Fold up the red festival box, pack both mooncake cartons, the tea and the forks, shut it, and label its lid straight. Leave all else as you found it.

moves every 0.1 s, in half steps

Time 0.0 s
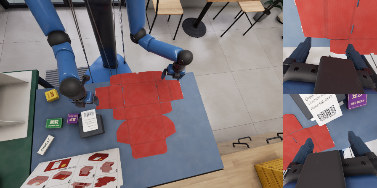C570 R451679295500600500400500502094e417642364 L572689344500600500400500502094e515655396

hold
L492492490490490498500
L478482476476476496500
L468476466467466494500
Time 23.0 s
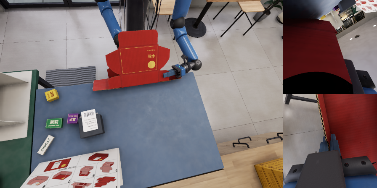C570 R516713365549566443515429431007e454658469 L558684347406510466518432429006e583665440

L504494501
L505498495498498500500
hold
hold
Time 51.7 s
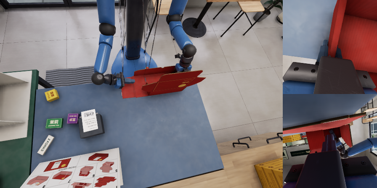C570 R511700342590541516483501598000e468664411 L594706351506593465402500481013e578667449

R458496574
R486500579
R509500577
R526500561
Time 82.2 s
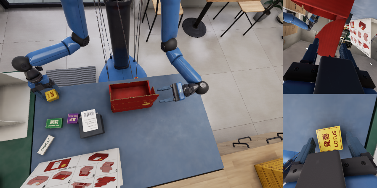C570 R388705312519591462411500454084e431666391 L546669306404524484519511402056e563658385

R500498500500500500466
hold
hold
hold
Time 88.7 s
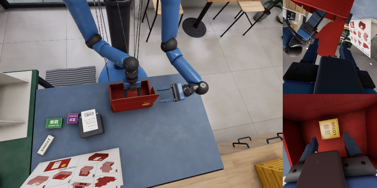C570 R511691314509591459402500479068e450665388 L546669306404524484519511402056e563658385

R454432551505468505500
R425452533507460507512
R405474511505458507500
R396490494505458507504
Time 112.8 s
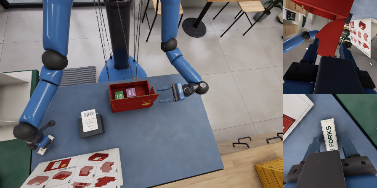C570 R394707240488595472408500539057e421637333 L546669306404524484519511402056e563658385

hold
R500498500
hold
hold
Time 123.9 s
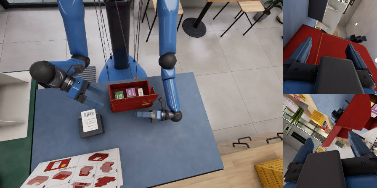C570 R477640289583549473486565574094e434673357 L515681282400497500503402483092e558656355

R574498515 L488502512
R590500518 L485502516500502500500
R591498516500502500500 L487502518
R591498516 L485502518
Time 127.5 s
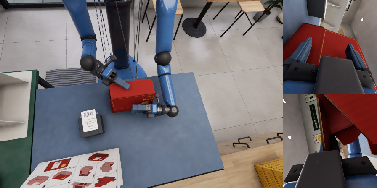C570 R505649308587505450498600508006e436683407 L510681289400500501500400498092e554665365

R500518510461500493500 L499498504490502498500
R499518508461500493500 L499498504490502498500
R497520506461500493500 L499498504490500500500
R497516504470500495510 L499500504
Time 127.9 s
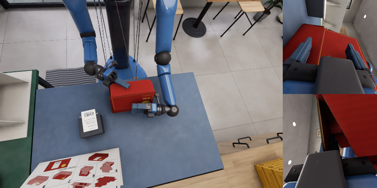C570 R505653310586483452505597475006e434682413 L510681290400501501499400507092e554666366

L500500502498500500500
R498504500498502500500
hold
R500502500
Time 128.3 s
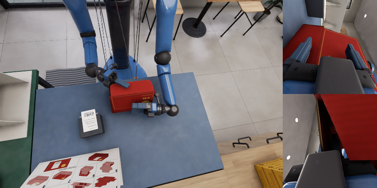C570 R504654310586479453506595469017e434682414 L510681290400501501499400508092e554666367

hold
R499514504506498501528 L499498504494500499500
R500536510516498503500 L499498508484500497500
R499546518526500505518 L498498510478500496500
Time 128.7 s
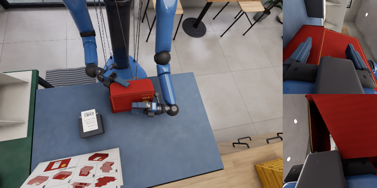C570 R504658311586483452505597474045e433681415 L510681291400503501498401514092e554667368

R496544524532500506500 L498498510478502496500
R495538526535500506500 L499500508483506495500
R495532528537500507500 L499500508485508495500
R495528530539500507500 L499500508483508495500
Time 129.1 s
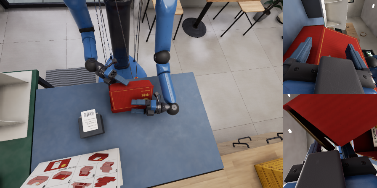C570 R503665317587499450500600499050e431679422 L509681293400506503495404529092e553667369

R495526530539500507500 L496502509483508495500
R495526528539500507503 L496502509483508493500
R495526528539500507500 L496502509481508493500
R495526528539500507500 L496502509481508493500
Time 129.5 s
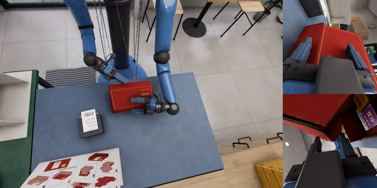C570 R502670324586517452496596527053e430678427 L509681294401512507492410543092e553667368

R495526528539500507497 L498502510481508493500
R497530528537500507493 L498504512477510490500
R497538530535500506500 L496506513472512487500
R495542528529498507491 L496508513468512486500
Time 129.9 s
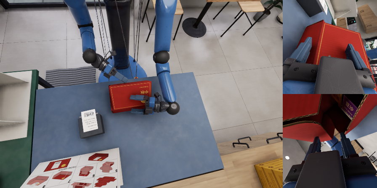C570 R501675330585531458492587549053e429677429 L508681296403520511490418556092e552668369

R496546524521498506500 L496508513466510486500
R497550518514500502500 L496508513466508486500
R498552514 L496508513466506488500
R494538521 L496508511469504490500
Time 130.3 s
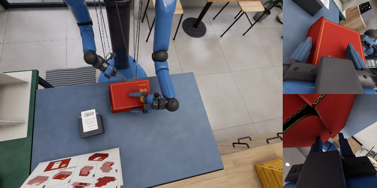C570 R500687335585539463490579560044e428676432 L508683299407534509485439578092e551670373

R485514538 L498508510472502495500
R471490539 L498508510472502495500
R453474526 L498510510472500495500
R445466511 L499510508474500495500
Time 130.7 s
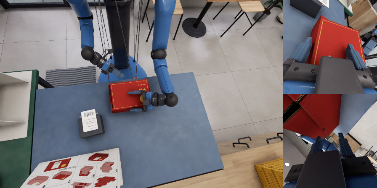C570 R493686342584539463490579560044e430672442 L507685301408540502484458589092e550673378

R444466504 L499512506474500495500
R459476503 L499512506472500495500
L499512506472500495500
L497510506480500496500
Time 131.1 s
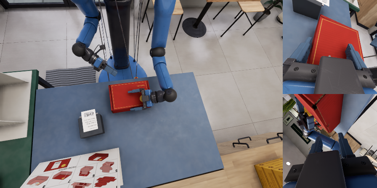C570 R485681343584539463489579560044e441671443 L507687303410543494483477596092e549676384

L498504502490500498500
hold
hold
L507482495
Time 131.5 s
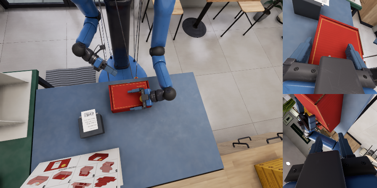C570 R485681343584539463489579560044e441671443 L507688303410543492483482597092e549677386

L516448489
R498498500 L519442487
L509470494
hold
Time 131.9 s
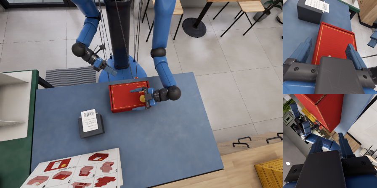C570 R485681343584539463489579560044e441671443 L510679301410543492483482597092e550675382

L500500500
hold
B497501500
B488505500
B475510500
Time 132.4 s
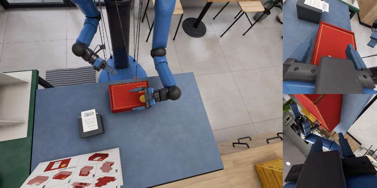C570 R485681344584539464489579561044e442671445 L510679302410543492483481597092e550675384

L501494508 B462516500
B453519500
B449521500
B449521500
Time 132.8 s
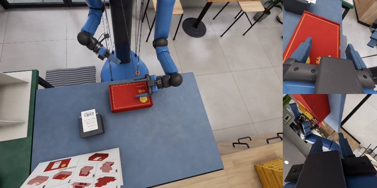C570 R490681366584539463489579560044e446671465 L514678324410543492483482597092e555675404

B453520500
B461516500
B471512500
B483507500
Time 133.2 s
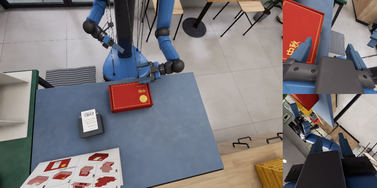C570 R494681385584539463489579560044e450671484 L518678343410543492483482597092e558675423

R499502494
hold
hold
hold
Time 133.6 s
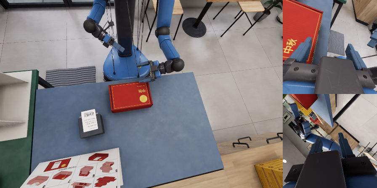C570 R494681385584539463489579560044e450671486 L518679343410543492483481597092e559675424

hold
hold
hold
hold
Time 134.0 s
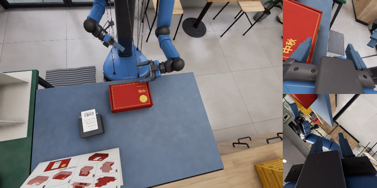C570 R494681386584539463489579560044e450671486 L518678344410543492483482597092e559675424

hold
hold
R491520482489500518500
R480540464477502537496
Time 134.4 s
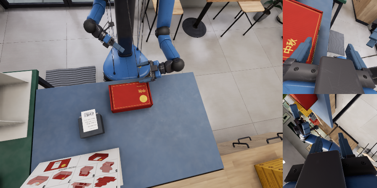C570 R493683384582542462485580558044e449672485 L518679344410543492483482597092e559675424

R474544455474502542500
R470538454475500540493
R470532452473500540500
R468528452472502542500
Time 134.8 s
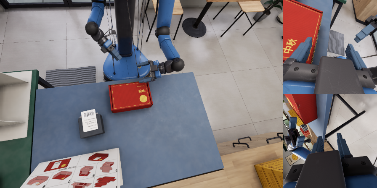C570 R487692373567557452460582541037e446674480 L518679344410543492483482597092e559675424

R468522454472500542500
R466516453472500542495
R464512451472500542500
R464510451474500542497
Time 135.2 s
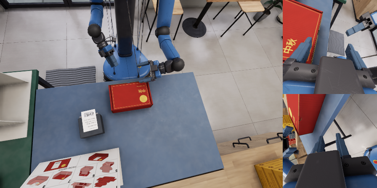C570 R480696363548563439435572524032e443676476 L518679344410543492483482597092e559675424

R462508451474500542500
R462504451474498542500
R462502451476498542500
R462498451476500542500
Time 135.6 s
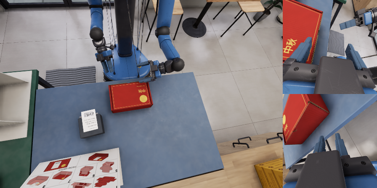C570 R471697352528562427415551510029e442678471 L518679344410543492483482597092e559675424

R462496453476500542500
R461494455476500542500
R459492454476500544500
R461490455478500545500
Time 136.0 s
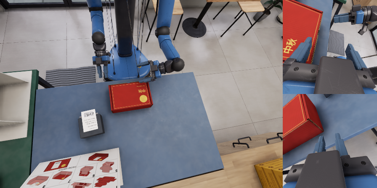C570 R463696341509554416402522503029e441679467 L518679344410543492483482597092e559675424

R463488455478500543500
R465488455480500543500
R467486456480498545500
R469482456480498545500
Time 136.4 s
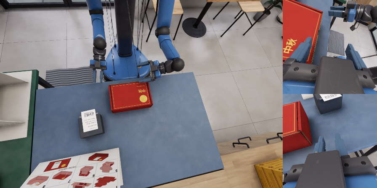C570 R456693331495540409401489501029e442680462 L518679344410543492483482597092e559675424

R471482458480498545500
R475480459480496545500
R479480458482496546500
R481480458482496544500
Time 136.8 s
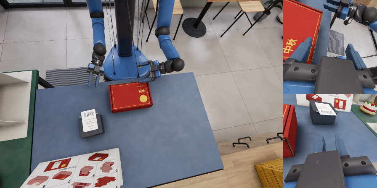C570 R450689321486523404411455502029e444682456 L518679344410543492483482597092e559675424

R485480459482492544500
R489482459484490546500
R493484460486490546500
R495488460486488544500
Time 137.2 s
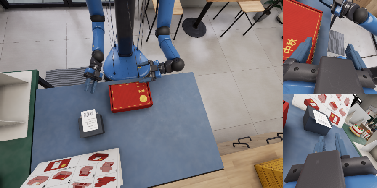C570 R448685312488506401431428504029e446683450 L518679344410543492483482597092e559675424

R499490459486486544500
R501494460488486545500
R501498462490484545500
R503506462494480544500
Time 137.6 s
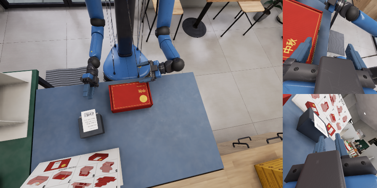C570 R448684303500494400459409505029e447683441 L518679344410543492483482597092e559675424

R502514464497478542500
R500520465501478543500
R495526469502476543500
R493530472504476537500
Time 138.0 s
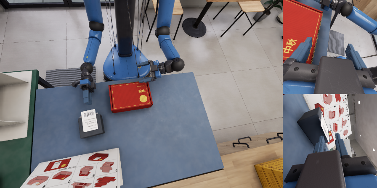C570 R448688295519496402490401502029e446682432 L518679344410543492483482597092e559675424

R493520484504486523500
R497506495
hold
R502498500500500500500
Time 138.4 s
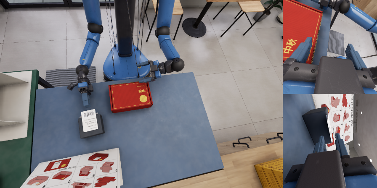C570 R447691293526500403500400500029e445682428 L518679344410543492483482597092e559675424

R503498496
R505500481
R508500465
R510500457500498500500
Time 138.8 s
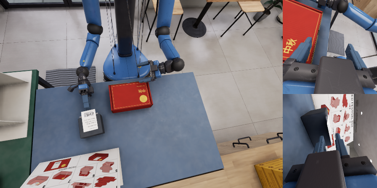C570 R448691289526500403500400500029e444681424 L518679344410543492483482597092e559675424

R511498459
R507498475
hold
hold
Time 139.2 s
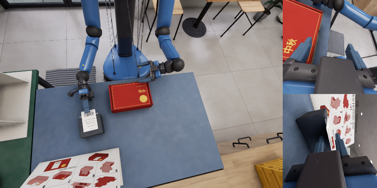C570 R449691283527500404500400500029e444680418 L518679344410543492483482597092e559675424

R500500502500500500471
hold
hold
hold
